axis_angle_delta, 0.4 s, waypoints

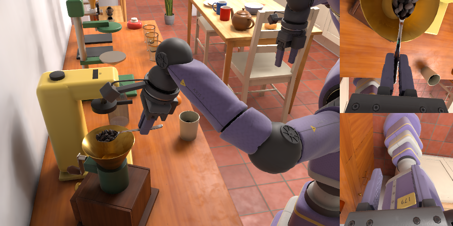R 242 -100 259, 0 0 -100, -50 -87 0, 41. L 381 397 270, 34 10 -94, 74 -64 20, 7. Camera 55 779 665, 46 -67 -59, -82 -57 0

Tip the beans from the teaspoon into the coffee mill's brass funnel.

right position: 0.0 0.0 0.0; rotation: 0.02 -0.97 0.24 0.1
left position: 0.2 0.3 0.9; rotation: -0.97 -0.20 0.17 17.9; gripper: 0.0
